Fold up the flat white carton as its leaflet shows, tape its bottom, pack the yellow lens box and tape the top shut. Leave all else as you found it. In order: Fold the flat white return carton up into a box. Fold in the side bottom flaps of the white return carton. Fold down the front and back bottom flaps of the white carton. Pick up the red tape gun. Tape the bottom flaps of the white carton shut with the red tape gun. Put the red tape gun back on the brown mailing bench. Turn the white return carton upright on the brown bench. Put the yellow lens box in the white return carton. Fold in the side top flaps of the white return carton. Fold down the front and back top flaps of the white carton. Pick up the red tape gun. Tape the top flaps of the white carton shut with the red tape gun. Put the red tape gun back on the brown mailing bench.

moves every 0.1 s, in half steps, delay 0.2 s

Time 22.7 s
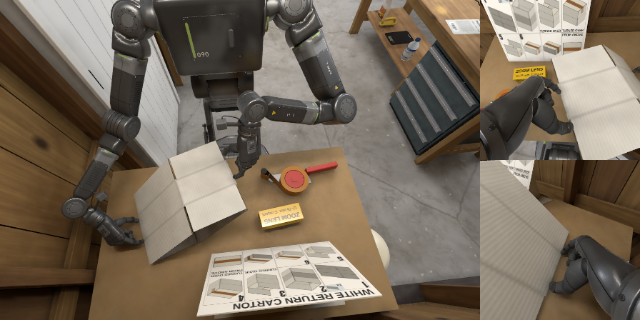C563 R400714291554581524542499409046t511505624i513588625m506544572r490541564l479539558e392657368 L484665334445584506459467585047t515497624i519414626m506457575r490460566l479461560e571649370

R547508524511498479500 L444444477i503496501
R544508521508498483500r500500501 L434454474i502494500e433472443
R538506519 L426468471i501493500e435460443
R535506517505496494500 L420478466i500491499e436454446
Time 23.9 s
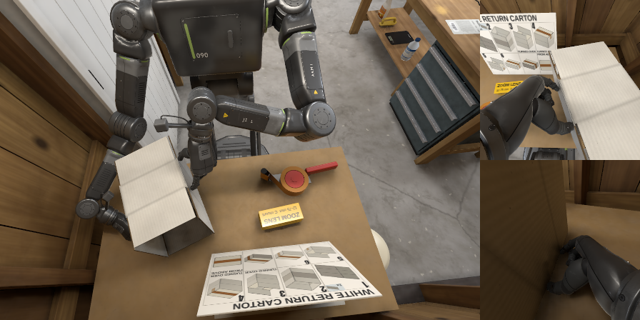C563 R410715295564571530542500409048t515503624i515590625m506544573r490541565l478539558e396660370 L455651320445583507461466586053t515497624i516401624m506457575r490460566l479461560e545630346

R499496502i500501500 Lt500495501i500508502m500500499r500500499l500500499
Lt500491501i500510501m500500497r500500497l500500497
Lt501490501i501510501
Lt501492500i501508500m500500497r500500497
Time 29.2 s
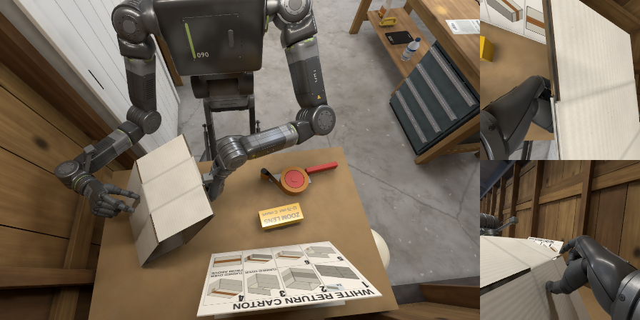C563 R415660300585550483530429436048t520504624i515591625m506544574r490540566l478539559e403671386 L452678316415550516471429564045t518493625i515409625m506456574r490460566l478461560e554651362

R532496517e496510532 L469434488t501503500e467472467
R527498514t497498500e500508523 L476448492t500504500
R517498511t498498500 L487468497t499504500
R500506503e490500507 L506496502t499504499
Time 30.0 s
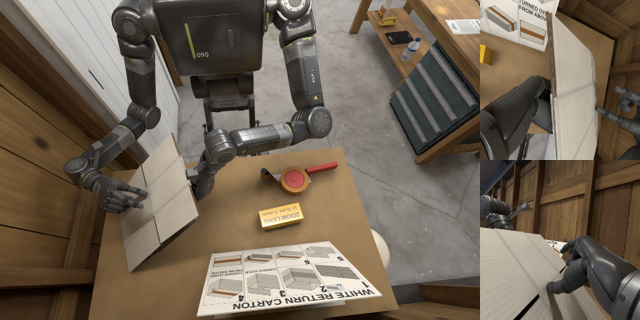C563 R417663302585550484529429436050t514503625i515591625m506544574r490540566l478539559e399672391 L450669314415550516470429564050t516498624i515409625m506456574r490460566l478461560e552646358

R462574484t501500500 L541558522
R470576487 L534550518t500501500
R480572493 L523538513
R496556499 L509522505t500499500
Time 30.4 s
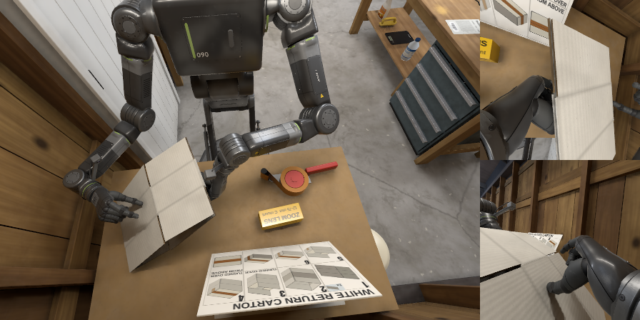C563 R410678298585549484529429436050t515503625i515591625m506544574r490540566l478539559e396669386 L457680318415550516470429564051t515499624i515409625m506456574r490460566l478461560e559651365

R511532506 L494510498
R517510508 L486500495
Rt499498499 L490498497t500499500
R506498505
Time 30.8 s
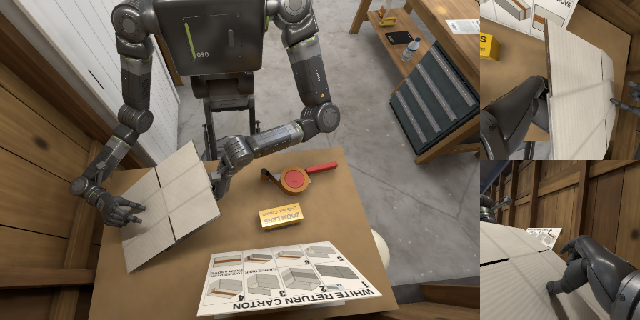C563 R410685298585550484529429436048t515504625i515591625m506544574r490540566l478539559e396669386 L457683318415550516471429564050t515498624i515409625m506456574r490460566l478461560e559653366

Rt500498499
hold
Rt501497500 Lt501499500
R505498504 L498496499
R508498503 L496496499
R508498503t502497500
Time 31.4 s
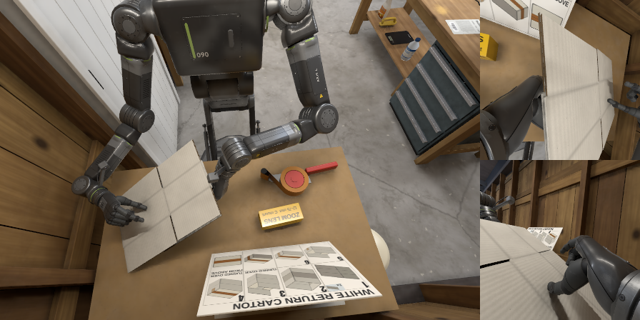C563 R411685298585550484529429436049t514504624i515591625m506544574r490540566l478539559e397669386 L456683318415550516471429564049t515497624i515409625m506456574r490460566l478461560e558653366

L499498502
R505500504
Lt500500501
Rt502497501
Rt502496501
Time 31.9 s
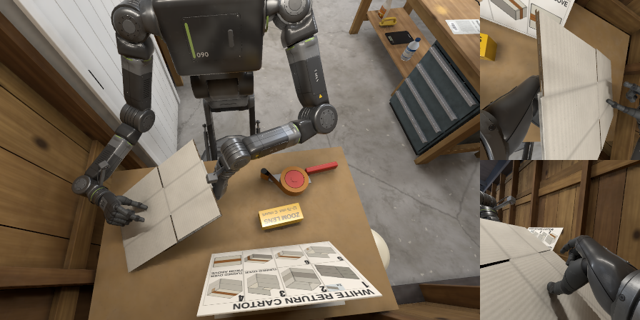C563 R411685299585550484529429436049t514504624i515591625m506544574r490540566l478539559e397669387 L456683317415550516471429564049t515497624i515409625m506456574r490460566l478461560e557653365

R505500504 L500496500
R509500505 L496496499
Lt501501500
R509502505t501495499 L497498500t501501499
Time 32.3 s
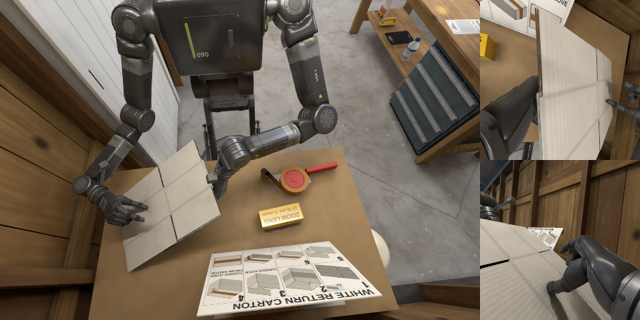C563 R411685299585550484529429436049t515504625i515591625m506544574r490540566l478539559e397669387 L455683317415550516471429564049t515497625i515409625m506456574r490460566l478461560e557653365

hold
hold
Rt501494499 Lt501501500
hold
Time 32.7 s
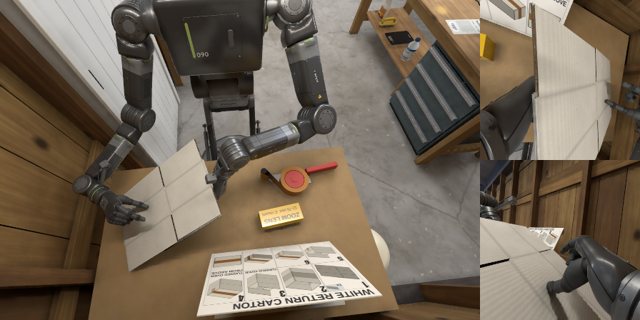C563 R412685299585550484529429436048t516504625i515591625m506544574r490540566l478539559e397670387 L455683317415550516471429564049t516497624i515409625m506456574r490460566l478461560e557653365

R509502505 L497498500t502500500
R511502506t500494499 L496498499t502500500
Rt500494499 L496496499
Rt500493499 L498496499
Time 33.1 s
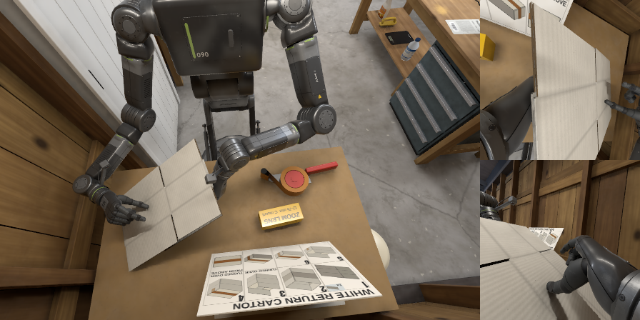C563 R412685299585550484529429436048t516504625i515591625m506544574r490540566l478539559e398670387 L454683317415550516471429564049t516497624i515409625m506456574r490460566l478461560e556653365

R508504503
hold
Rt500492499
hold
hold
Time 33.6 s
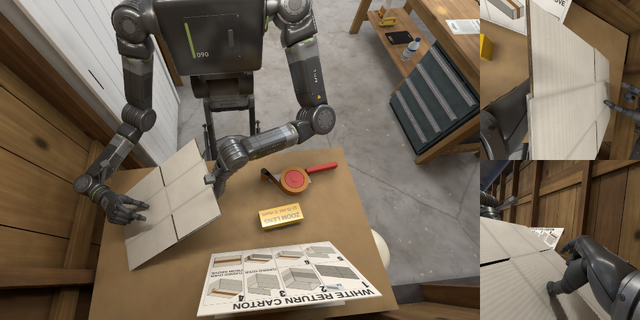C563 R412685299585550484530429436048t515504624i515591625m506544574r490540566l478539559e398670388 L454683317415550516471429564049t516497624i515409625m506456574r490460566l478461560e556653365

R502494501502502504500t500492499
R496484499504502508500
R490474497505504509500t500492499
R485468496505504509500t501497500 Lt501501500
R487468497508506516500t501500500
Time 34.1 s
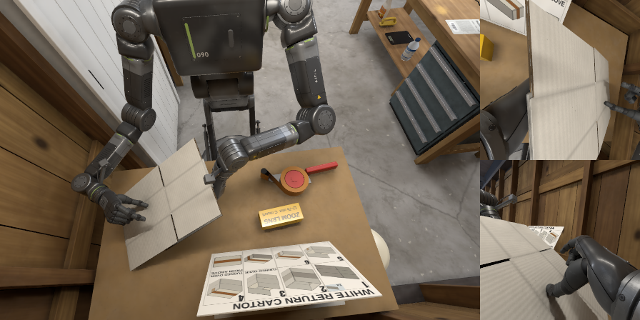C563 R411683299583554484532432434055t515497623i515591625m506544574r490540566l478539559e397670388 L454683316415550516471429564049t517497624i515409625m506456574r490460566l478461560e556653365

R490468497510508523500t499505501
R492468497515510527500t499506501
R492468497515510527500t499505501
R494470495515510527500
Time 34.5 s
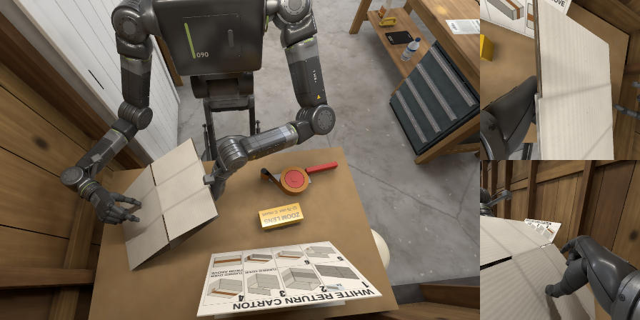C563 R408677298574566485537442427053t515500624i515591625m506544574r490540566l478539559e393669391 L454683316415550516471429564050t517498624i515409625m506456574r490460566l478461560e555653365

R489476494515510529500 Lt500501500
R470504487517510531500
R449536478517510533500
R434558472519512535500 Lt499500500
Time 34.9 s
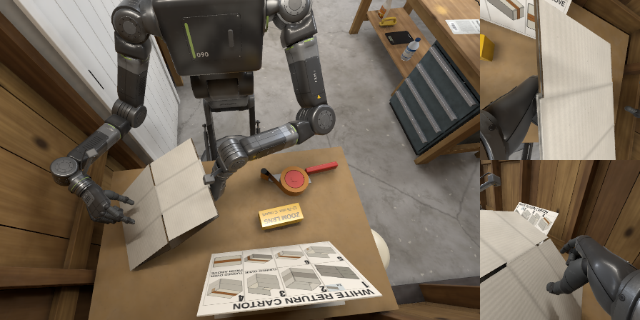C563 R405675296558580489541459419050t515502624i515591625m506544574r490540566l478539559e387667391 L454683317415550516470429564050t517498624i515409625m506456574r490460566l478461560e555653365

R431562472520512536500
R431562472520512536500
R434560472518512536500
R432562470519512537500 Lt501500500
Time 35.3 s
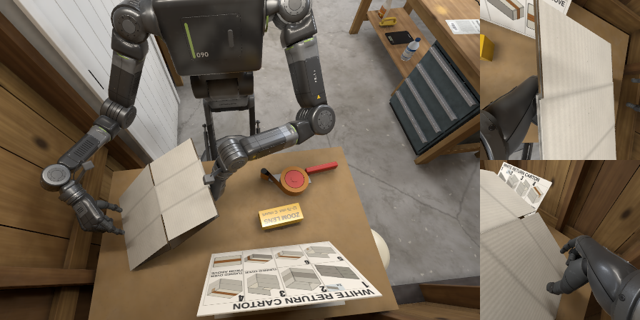C563 R390688291538593497542480411050t515502624i515591625m506544574r490540566l478539559e381661385 L454683316415550516470429564050t516498624i515409625m506456574r490460566l478461560e556653365

R435558473518512536500
R459536484510508523500
R484512495 Lt501500500
R499498502
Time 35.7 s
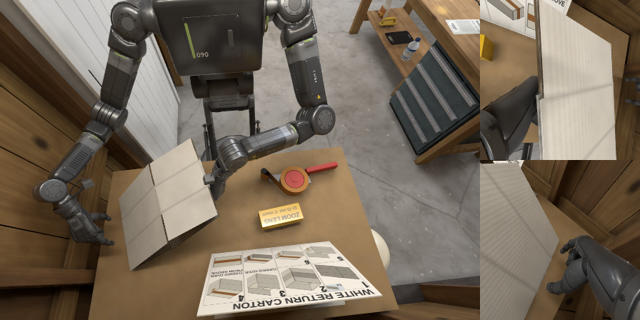C563 R377699286517598506538499407050t515502624i515591625m506544574r490540566l478539559e378656378 L454683316415550516470429564050t516497624i515409625m506456574r490460566l478461560e556653365

hold
Lt501500500
hold
R504504501 L503494502496502499500
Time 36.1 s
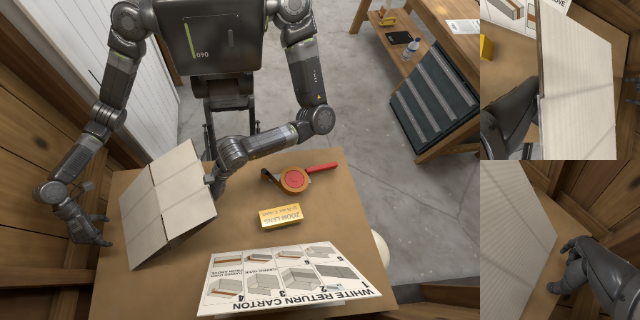C563 R377699286516598506537499407050t515502624i515591625m506544574r490540566l478539559e378656378 L454683317415550516470429564049t516497624i515409625m506456574r490460566l478461560e556653365

R503516502 L506486505486504495500
R505526504 L511482506479506491500e514490495
R504528505 L511480506477506490500e515488494
R506528505 L512478507476504489500
R506526505 L512476507477504487500
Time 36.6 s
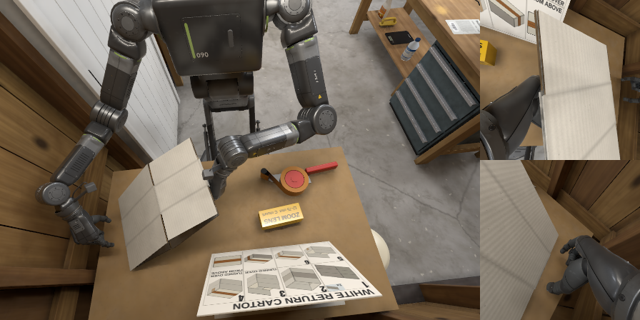C563 R377703286516598506537499407050t515502624i515591625m506544574r490540566l478539559e379657379 L455681317418555513470437572049t517497624i515409625m506456574r490460566l478461560e558651364

R506528505502500501500 L514476508475502486500
R505526504 L514476508475502486500
R505522504 L513474510477502485500
R506516502 L514476511478504483500
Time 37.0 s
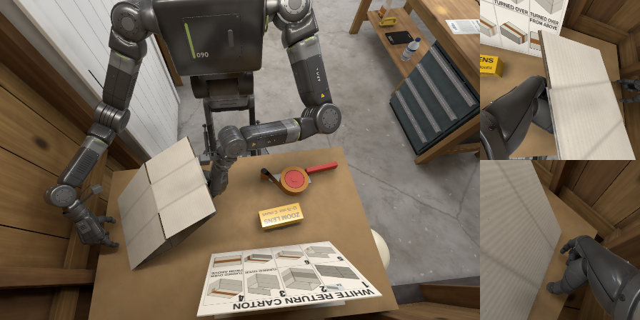C563 R378709287516598507537500407050t515502624i515591625m506544574r490540566l478539559e381658378 L458677318423563505467452581049t517497624i515409625m506456574r490460566l478461560e560650364

R506512502 L514476511479504481500t499500500
R506512502 L516478512481504483500
R506512505 L516476512483504482500
R505514506t500502500 L514476511487504480500
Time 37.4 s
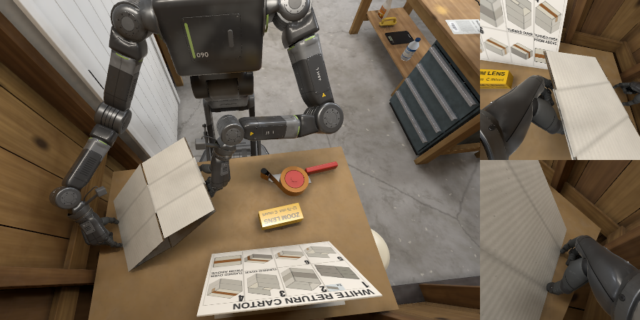C563 R379712287516598507537500407051t515501624i515591625m506544574r490540566l478539559e382658378 L461673319431572497464469588049t516497624i515409625m506456574r490460566l478461560e560648362

R507514508t501503500 L513476510490502480500t501500500e493476477
R507516508t501504500 L511478511493502480500
Rt501504501i500499500 L511478511493502480500
R507516508t501505501 L511478509497504478500
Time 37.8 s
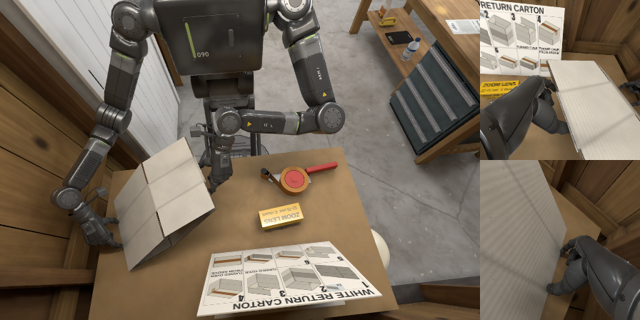C563 R379713287515599507537501407052t514500624i515591625m506544574r490540566l478539559e382658378 L464669321441580491463482591049t516497624i515409625m506456574r490460566l478461560e559644358

L508480506501504476500
Rt502506501 L509482505504502475500
L506482505504502475500
Rt503507501 L508482503507502478500
